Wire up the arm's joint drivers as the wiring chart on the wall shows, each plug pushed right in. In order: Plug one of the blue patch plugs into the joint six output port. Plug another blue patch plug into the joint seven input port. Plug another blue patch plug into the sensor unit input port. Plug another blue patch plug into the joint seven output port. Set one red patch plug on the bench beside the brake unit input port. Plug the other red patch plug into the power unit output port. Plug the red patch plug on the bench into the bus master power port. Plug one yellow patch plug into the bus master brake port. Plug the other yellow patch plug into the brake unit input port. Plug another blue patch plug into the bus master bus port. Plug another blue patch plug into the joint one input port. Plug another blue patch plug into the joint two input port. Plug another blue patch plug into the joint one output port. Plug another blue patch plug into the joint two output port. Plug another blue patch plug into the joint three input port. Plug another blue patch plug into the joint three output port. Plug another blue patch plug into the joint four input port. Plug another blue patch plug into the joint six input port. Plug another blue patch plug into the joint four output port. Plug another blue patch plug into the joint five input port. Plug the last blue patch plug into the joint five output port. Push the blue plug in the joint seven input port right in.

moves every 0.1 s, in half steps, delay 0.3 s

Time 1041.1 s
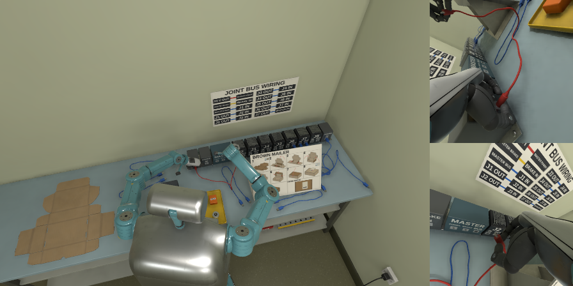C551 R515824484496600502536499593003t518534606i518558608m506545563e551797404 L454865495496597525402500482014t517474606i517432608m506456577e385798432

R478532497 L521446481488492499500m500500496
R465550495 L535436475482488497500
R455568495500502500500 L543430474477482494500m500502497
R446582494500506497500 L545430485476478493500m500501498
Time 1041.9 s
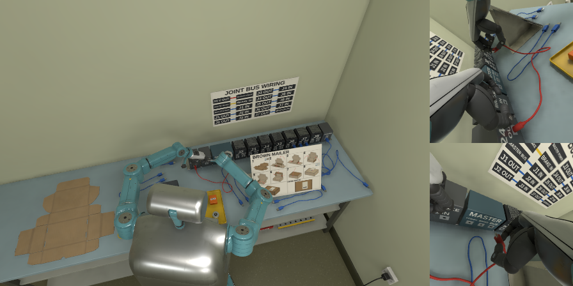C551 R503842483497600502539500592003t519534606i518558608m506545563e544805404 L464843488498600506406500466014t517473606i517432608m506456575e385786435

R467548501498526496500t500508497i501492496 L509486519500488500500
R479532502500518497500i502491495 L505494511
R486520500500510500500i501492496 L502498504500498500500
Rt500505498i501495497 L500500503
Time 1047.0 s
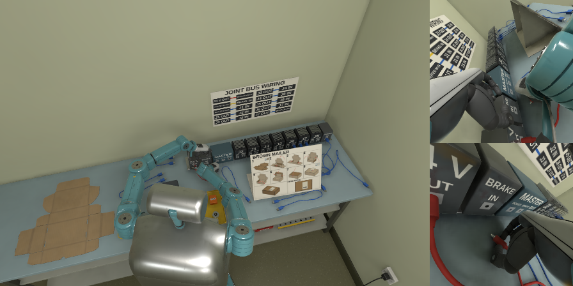C551 R484874487500600500562500579007t518531607i518560607m506545563e509807409 L470835493500600500413500451014t517473606i517432608m506456574e394781437

R500498500m500500505 L500498500
R500492500 L500496500
R500484500e514490508 L498492499
R500474497500496500500e526482511 L495488497500498500500
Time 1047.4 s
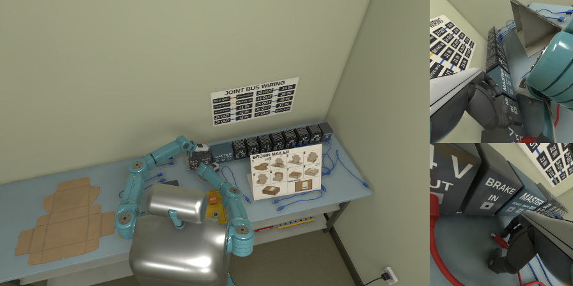C551 R484874487500600500562500579016t517524606i517569607m506543570e509807409 L470835493500600500413500451014t517473606i517432608m506456574e394781437

R498464489500490500500e543484508 L486486492500494500500
R494452474500482500500e564490503 L472490485500488500500
R490446456500472500500e580494498 L451500475500482500500e436482494
R488440440500460500500 L434510465500474500500
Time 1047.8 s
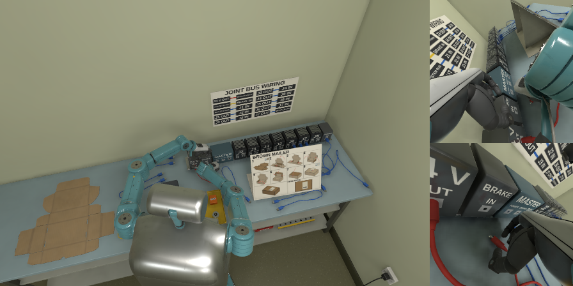C551 R484871487500600500561500580016t517525606i517569607m506543574e513806410 L470834493500600500413500451014t517473606i517432608m506456574e393780437

R487440432498454499500 L427514461500472500500
R487446435497456500500 L432518461498474499500
R488458448497464500500 L443516470498478499500
R491470464498476499500 L459512478499484502500
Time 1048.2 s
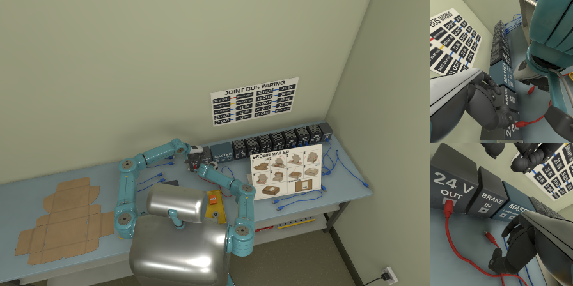C551 R482859478500600501543499590016t517525606i517569607m506543574e529804410 L460833488500600500421500439014t517473606i517432608m506456574e380777435

R495482479498486499500 L476508488499490502500
R499492492499492502500 L491504496
hold
hold
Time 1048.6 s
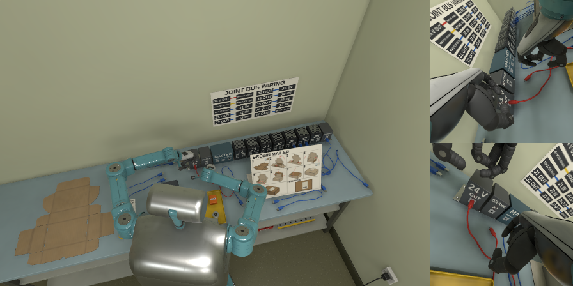C551 R480850467501600501518499598016t517525606i517569607m506543574e540802407 L448836481500600500431500427014t517473606i517432608m506456574e366777431

B500500499
B501498491
B503495475
B505492458
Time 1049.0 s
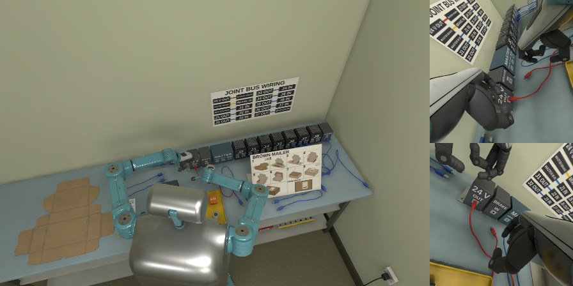C551 R480849466500600500515500599016t517525606i517569607m506543574e542801407 L447837480500600500433500426014t517473606i517432608m506456574e365778430

B506490446
B506490442
B506491447
B505493459
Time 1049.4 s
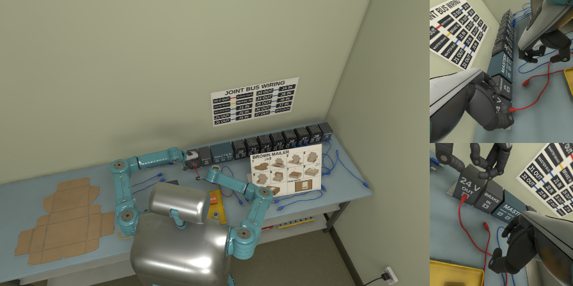C551 R491849464500600500522500598016t517525606i517569607m506543574e548801401 L459837481500600500428500431014t517473606i517432608m506456574e374778437

B503496476
hold
hold
hold
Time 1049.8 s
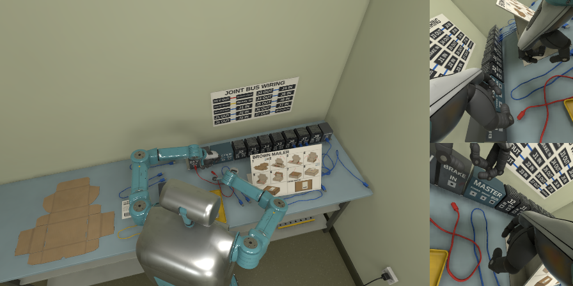C551 R515849459500600500537500593016t517525606i517569607m506543574e562801387 L486837480500600500417500444014t517473606i517432608m506456574e396778451

hold
hold
R499500494500498500500 L498512503505496503500
R499502487500494500500 L493528510510490507500
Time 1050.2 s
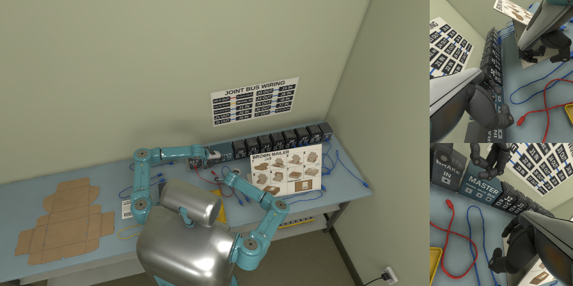C551 R516849458500600500538500592016t517525606i517569607m506543574e562801386 L488837480500600500417500445014t517473606i517432608m506456574e397778451

R503506478500488500500 L490552515517480514500
R505506469500484500500 L488570521523474519500
R504506463500482500500 L488578524527470521500
R501506464500482500500 L488576524524470522500
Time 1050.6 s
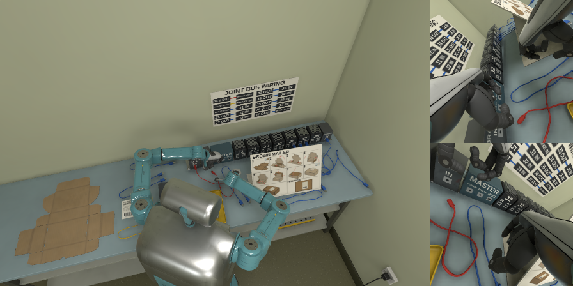C551 R516849457500600500537500593016t517525606i517569607m506543574e563802385 L487839481497600503419500442014t517473606i517432608m506456574e398779452

R501506471499486502500 L493558517517476517500
R502504480499490502500 L495536511512484511500e534516497
R503502490 L497516505
L499506502502498501500
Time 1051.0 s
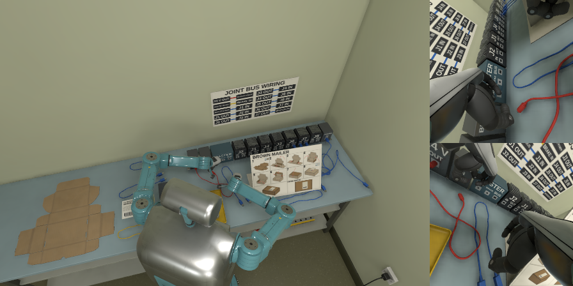C551 R517850450500600501525499597016t517525606i517569607m506543574e569802380 L484855487480596517433500426014t517473606i517432608m506456574e407787451

hold
hold
L500506500497504498500
L497514500492510494500
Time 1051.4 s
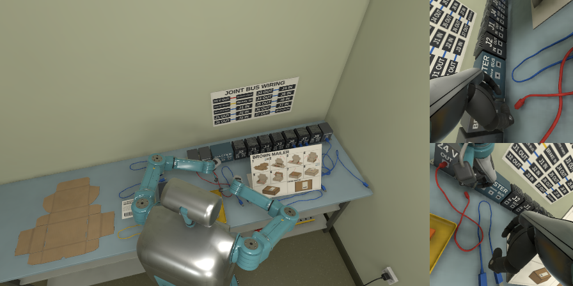C551 R518851447499600500520500598016t517525606i517569607m506543574e571803378 L483860488474594521438500421014t517473606i517432608m506456574e411789451

L494526501486516488500
L496532502483520483500
L495534504484518481500
L496534502486516485500
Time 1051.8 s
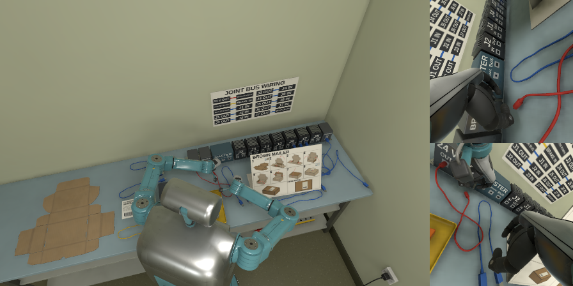C551 R518851447499600500520500598016t517525606i517569607m506543574e571802378 L483861488477595519436499423014t517473606i517432608m506456574e410790451

L499534502491510491500
L500530500498504496500
L500522500
L500514500
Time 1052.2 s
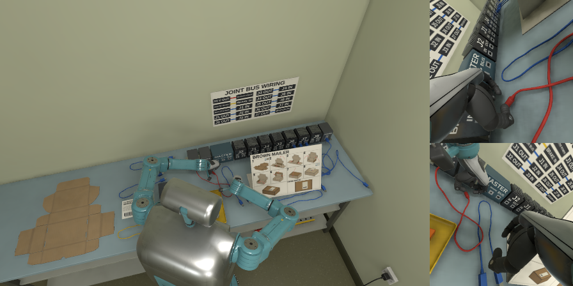C551 R518851447499600500520500598016t517525606i517569607m506543574e571802378 L483869489490599510426499433014t517473606i517432608m506456574e404792450

L500508500
hold
hold
hold
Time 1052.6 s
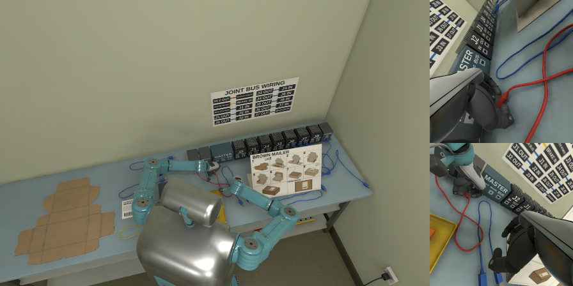C551 R518851447499600500520500598016t517525606i517569607m506543574e571802378 L483874489492599509425500434014t517473606i517432608m506456574e405795449

Lt500495500i500505500
hold
Li500505500
Li501505500
Lt500499500i501505500
Lt500499500i501505500
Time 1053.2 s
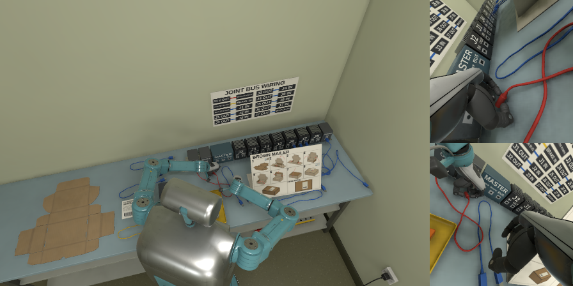C551 R518851447499600500520500598016t517525606i517569607m506543574e571802378 L483874489492599509425500434010t517470606i517435608m506456574e405795449

Lt500498500i500505500
Li500501500
Lt501497498i501504497m500500499
Lt501493496i502507495m500500497
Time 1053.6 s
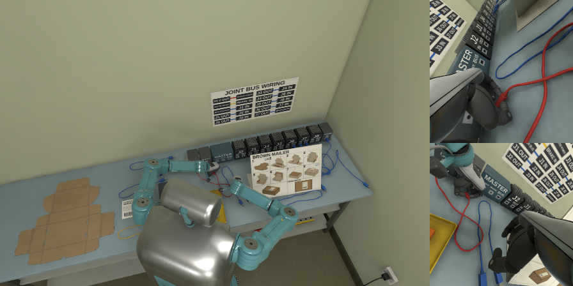C551 R518851447499600500520500598016t517525606i517569607m506543574e571802378 L483874489492599509425500434005t517468606i519441608m506456574e405795449

Lt501490494i502511493
Lm500500497
L500498500t501490496i502511495m500500497
L500492500i502511495m500500497
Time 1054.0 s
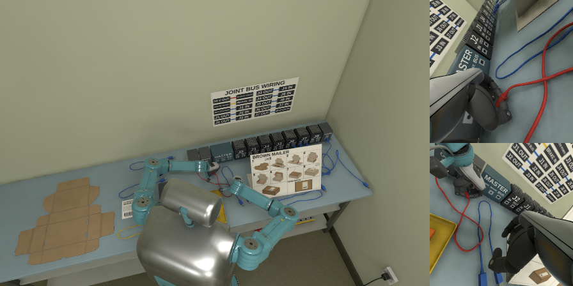C551 R518851447499600500520500598016t517525606i517569607m506543574e571802378 L483874489492599509425500434002t518467606i519442607m506456573e405795449

L500482497m500500497
L502472494502502501500m500500497e495480507
L507460490507506505500e499472509
L515448489510512510500m500500497
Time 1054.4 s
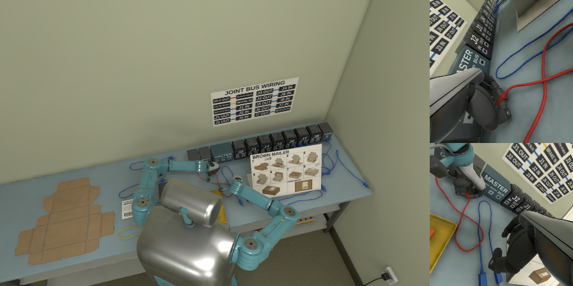C551 R518851447499600500520500598016t517525606i517569607m506543574e571802378 L483873489492599509425500434001t518466605i520443608m506456569e405795449

L527440492514520512500
L538438498516530512500m500500497
L545446510517538510500
L550460526514542508500
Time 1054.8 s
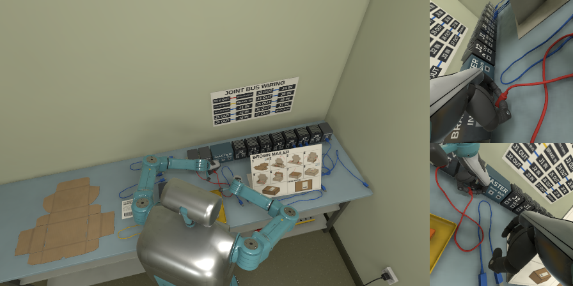C551 R518851447499600500520500598016t517525606i517569607m506543574e571803378 L484865487489598514422500437001t518466606i518443608m506456566e404790450

L546476535507538505500m500499499
L538492537503532502500
L529500532503524500500e533490499
L518502523501516498500
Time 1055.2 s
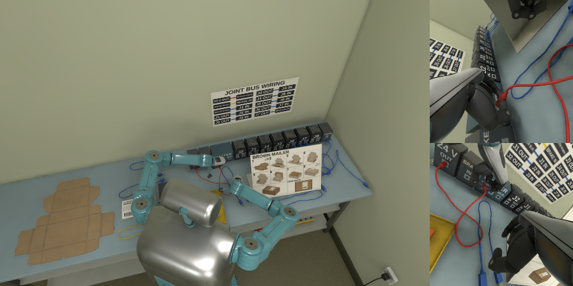C551 R518851447499600500520500598016t517525606i517569607m506543574e571803378 L493853490487595529408500460001t518466606i518443608m506456563e410783452

L511500513501510498500
L504502505
hold
hold
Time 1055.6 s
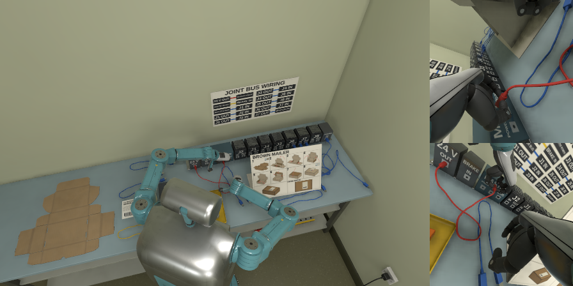C551 R518851447499600500520500598016t517525606i517569607m506543574e571802378 L500852497492594532403500478002t518466606i518443608m506455563e417780452

hold
L497506500
L492514501498500499500
L483524503496502499500
L476532503496504499500
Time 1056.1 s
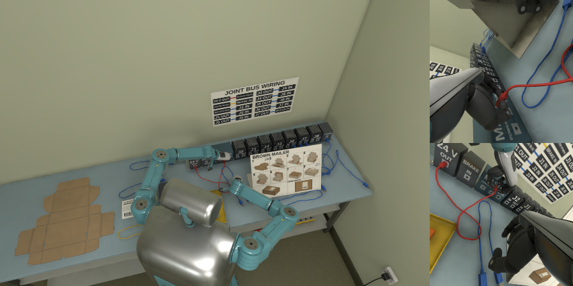C551 R518851447499600500520500598016t517525606i517569607m506543574e571802378 L500853497493594533402500480002t518466606i518443608m506455563e418781452

L473538503496504499500
L472538505496504499500
L477534505
L481528506498502499500
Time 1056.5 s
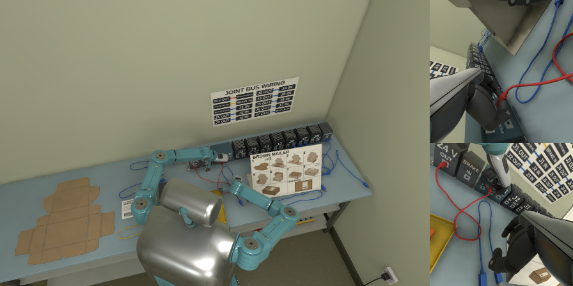C551 R518851447499600500520500598016t517525606i517569607m506543574e571802378 L497858498494595530402500481002t518466606i518443608m506455563e416783452

L487518505
L491508506
L497502505
hold
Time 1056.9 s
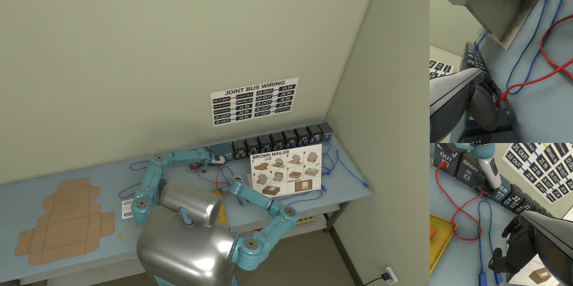C551 R518851447499600500520500598016t517525606i517569607m506543574e571802378 L492865499495596528401500483002t518466606i518443608m506455563e414788451

hold
hold
L500500503
L499500504502500501500
L498500506
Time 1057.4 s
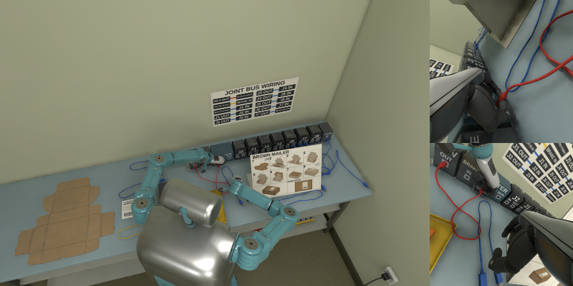C551 R518851447499600500520500598016t517525606i517569607m506543574e571802378 L491866500496596528401500483002t518466606i518443608m506455563e413789451

L499500509
L499500509500498500500
L497500508
L497500508502500501500
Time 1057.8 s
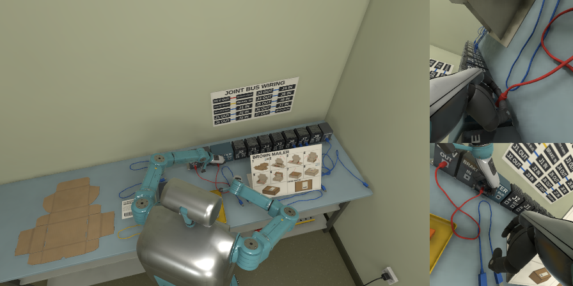C551 R518851447499600500520500598016t517525606i517569607m506543574e571802378 L491866501495596529401500483002t518466606i518443608m506455563e414789451

L497500508
L497500508
hold
hold
